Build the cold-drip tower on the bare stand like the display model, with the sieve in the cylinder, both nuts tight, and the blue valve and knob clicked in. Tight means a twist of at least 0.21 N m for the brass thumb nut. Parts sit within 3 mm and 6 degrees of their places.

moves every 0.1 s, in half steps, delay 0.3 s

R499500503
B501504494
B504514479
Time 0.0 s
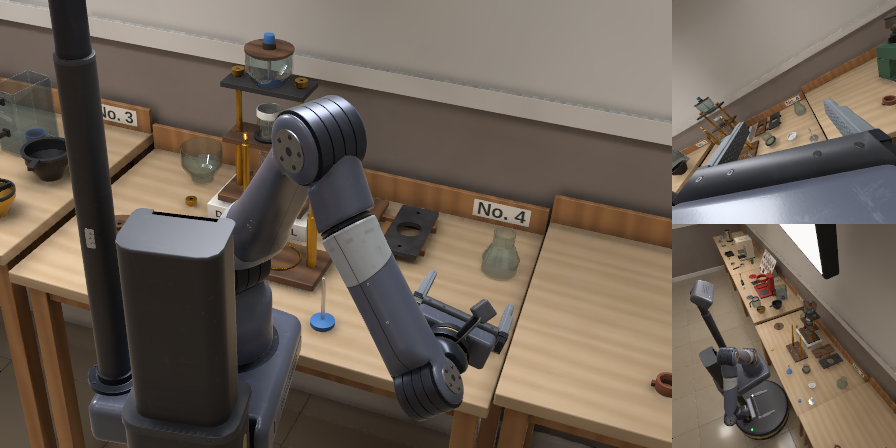C533 R562696510534507594591522465110e505627496

R497498502 B507525461
B510533449
B510534448
B509529455
B505519471
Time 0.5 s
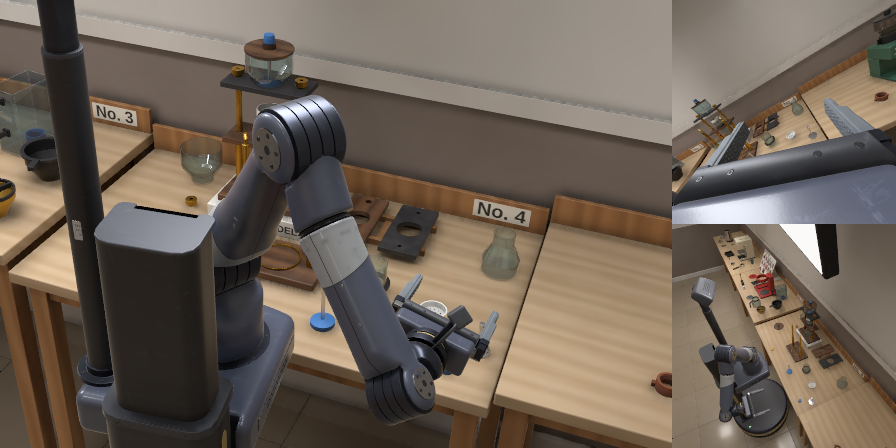C533 R554696505542507591588522458110e498627497

hold
hold
hold
hold
hold
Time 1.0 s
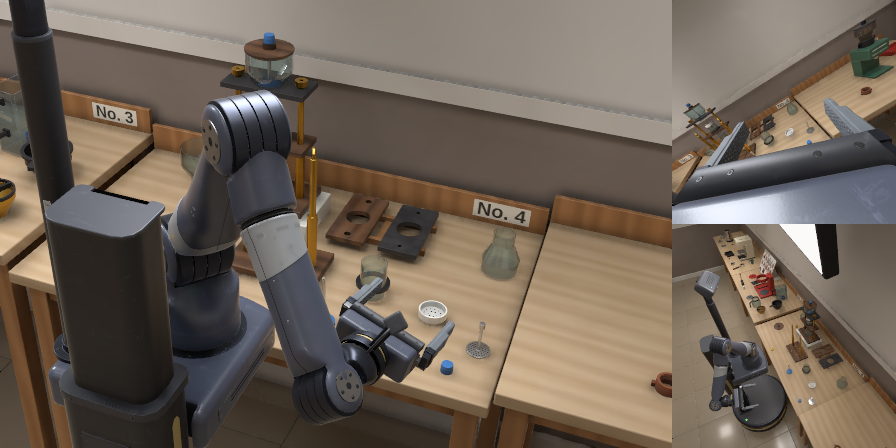C533 R541696501552507585583521448110e483628499

R504504516501498501500
R509508533500494503500
R515516563494482500500
R518520587485470495500
R519526597471462486500
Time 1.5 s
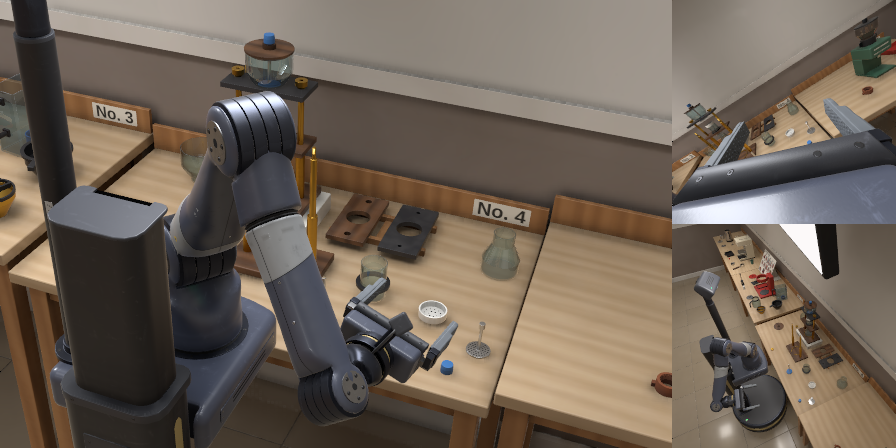C533 R542696503551507586583523449110e484628499

R517528594458456476462
R514528583453452467500
R513526573452450463500
R512524565452448457500
R512524563453444456500
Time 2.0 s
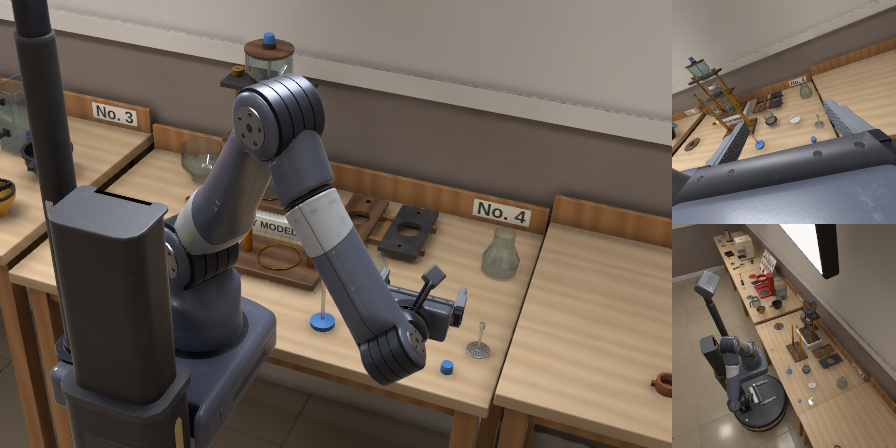C533 R547703525523525594597502476105e491626508

R512524563455438452500
R512526563456432450500
R515526563461426449500
R516524564463422449500
R519524564466418449500
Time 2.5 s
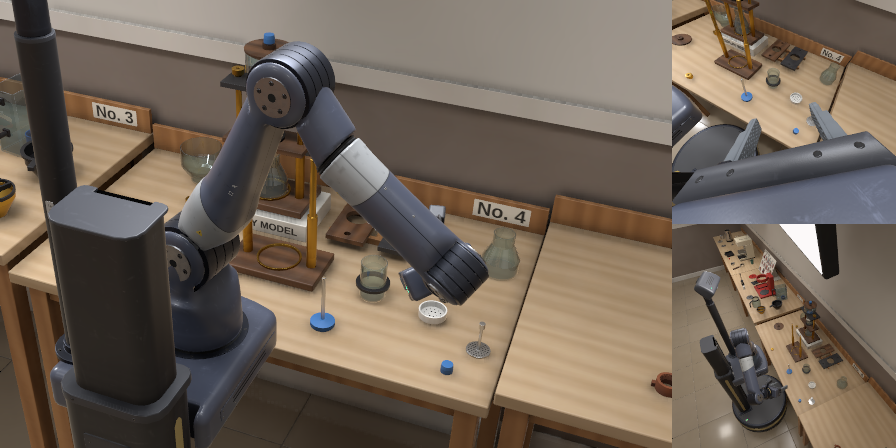C533 R550710543493561579586463536072e495622524

R520524566469414452500
R522522564473412454500
R523522563475410455500
R525522564476408457500
R528522567476406460500
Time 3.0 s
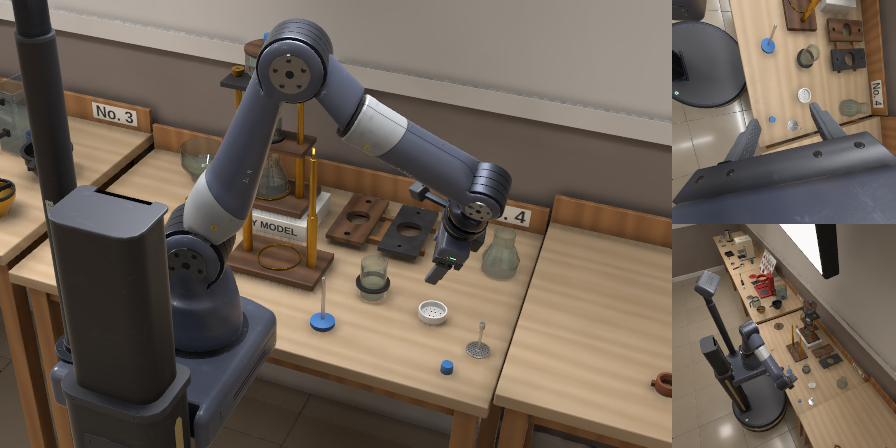C533 R556717560481589542512460591072e495620540

R528520567477406464500
R528520567477404467500
R528520567478406468500
R530520570477406470500
R532518572475404471500
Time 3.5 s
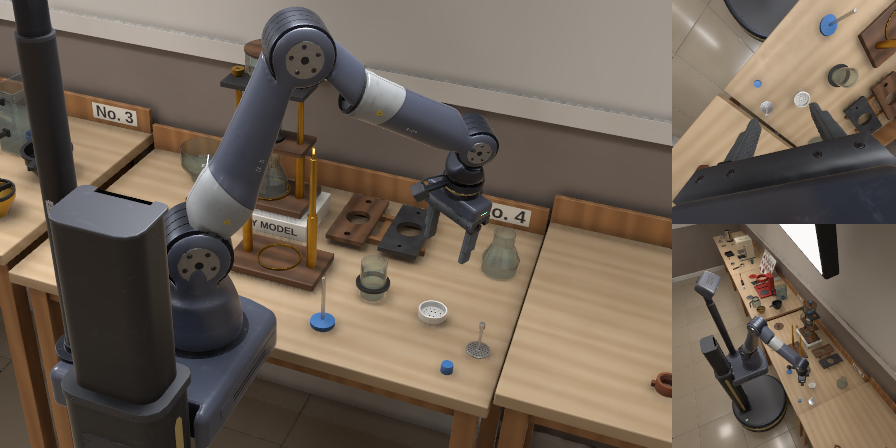C533 R563723578495600508426491566072e496620553

R533520573473402474500
R533520573471404475500
R532520575471406475500
R533518576470406476500
R533520579467404476500
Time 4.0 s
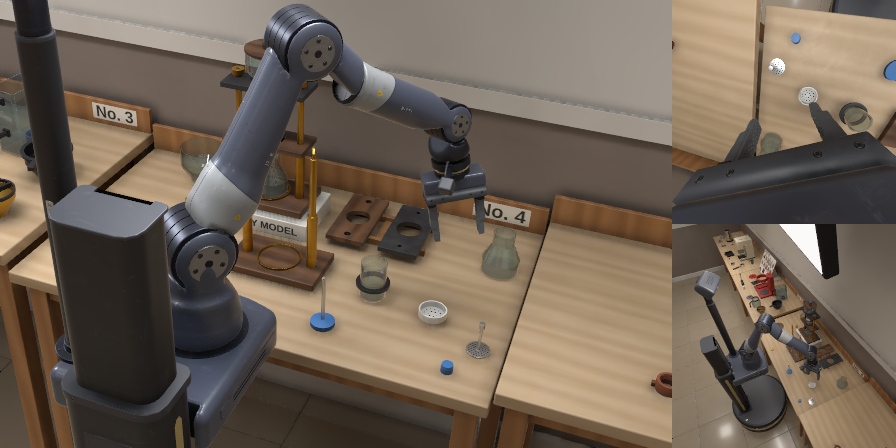C533 R572729598522597492404520480072e497624566

R534524583464406476500
R538526588465410478500
R541530596468416478500
R543536602474428478500
R544540596482450481500
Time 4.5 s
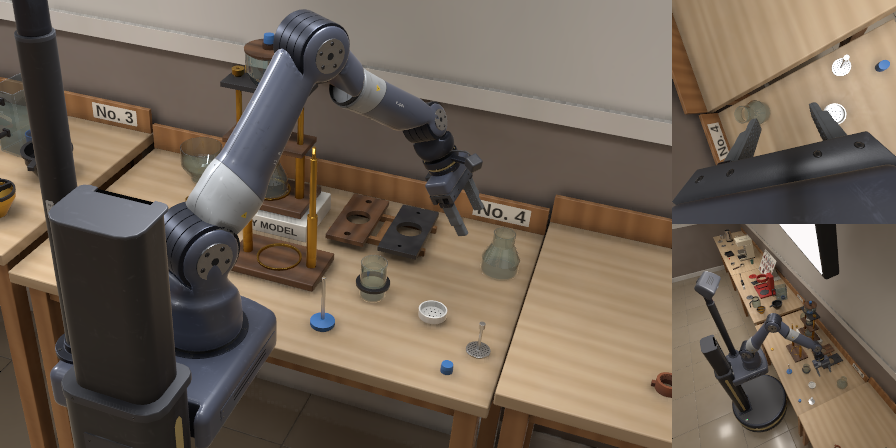C533 R581735620550587495463516409072e500630579

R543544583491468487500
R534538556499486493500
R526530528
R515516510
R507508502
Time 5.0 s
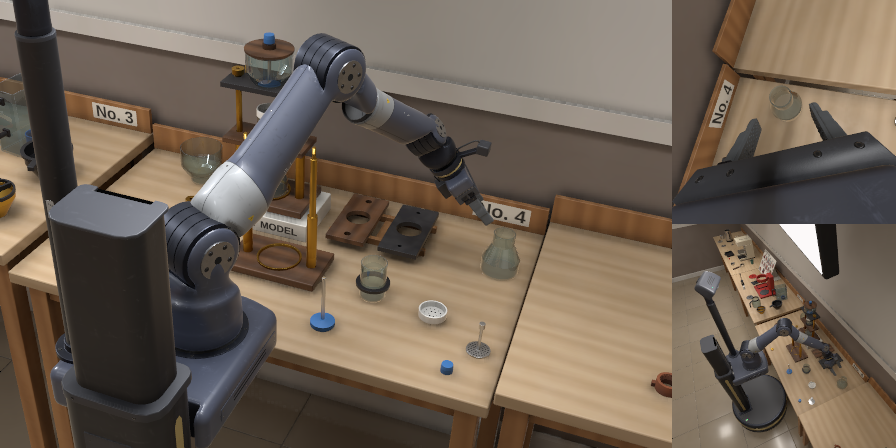C533 R592746645562578508514499401072e508645593

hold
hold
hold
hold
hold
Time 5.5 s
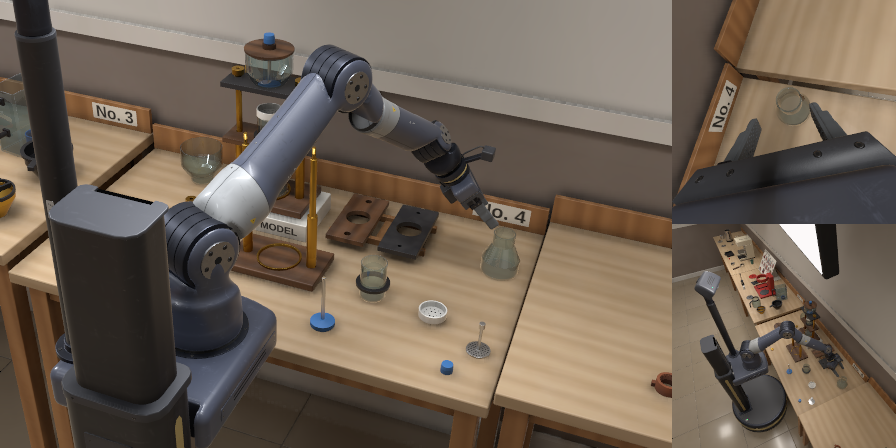C533 R595749648562578509514500401072e511651597

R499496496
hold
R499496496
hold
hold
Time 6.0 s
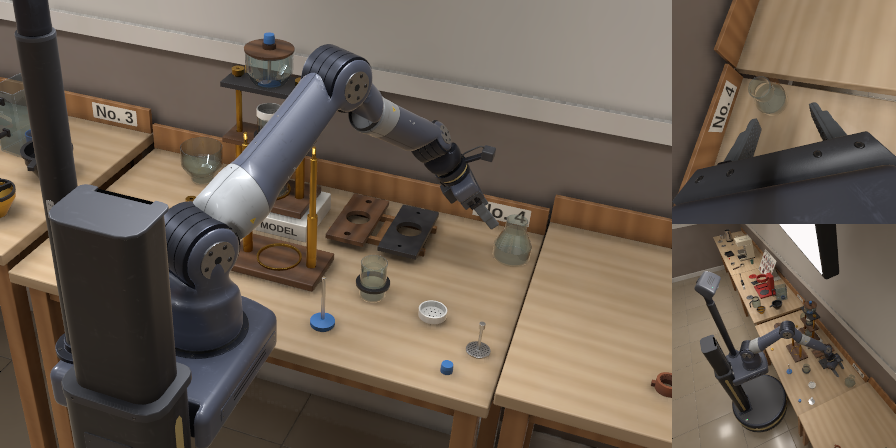C533 R595749647562578509514501401072e511651596

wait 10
R507496507500498500500
R516494520499496499500
R531494539499490499500
R543494555500486500500
R552506558500486500500
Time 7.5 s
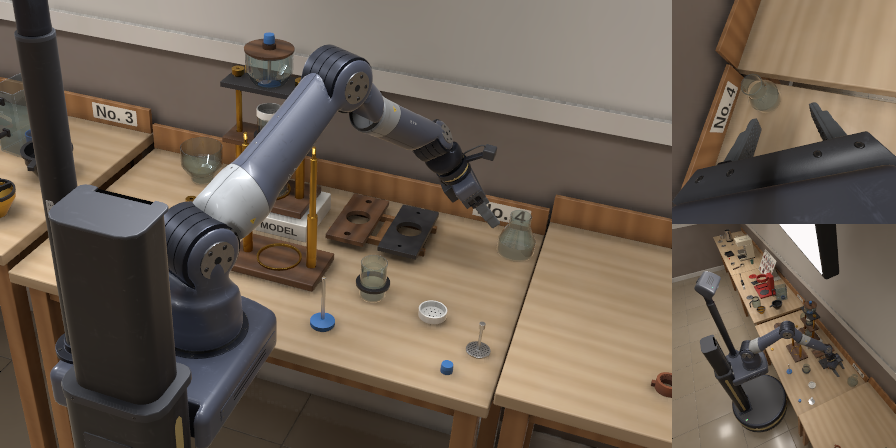C533 R597749649562578509515500401072e511651596

R551516551500486500500
R537522534
R524520516501496499500
R511512506
R506506500
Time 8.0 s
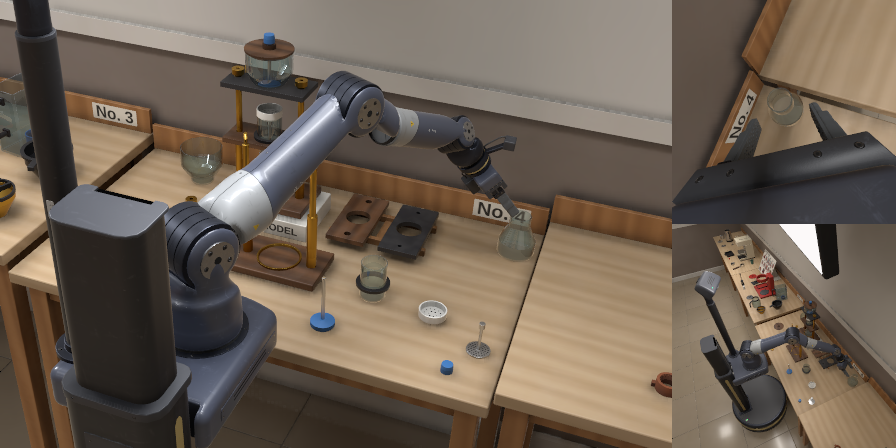C533 R609751662561578516526500403072e517664601

hold
hold
hold
R506508503
R514518503
